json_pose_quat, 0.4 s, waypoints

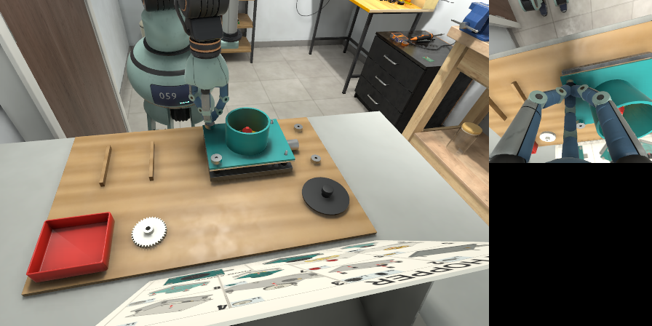R 383 109 91, 1 0 -100, 63 78 1, 0, tips 0 -7 147, 5 4 147, -7 3 147. Base. Camera 915 94 470, -69 14 -71, 15 99 5
{"arm": {"position": [0.383, 0.109, 0.091], "rotation": [0.004, 0.333, 0.943, 0.003], "gripper": 0.000, "thumb": [0.000, -0.007, 0.147], "index": [0.005, 0.004, 0.147], "middle": [-0.007, 0.003, 0.147]}, "base": [0.000, 0.000, 0.000]}

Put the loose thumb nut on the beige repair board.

{"arm": {"rotation": [0.004, 0.465, 0.885, 0.003], "gripper": 0.026, "thumb": [0.000, -0.024, 0.147], "index": [0.021, 0.012, 0.147], "middle": [-0.021, 0.011, 0.147]}}
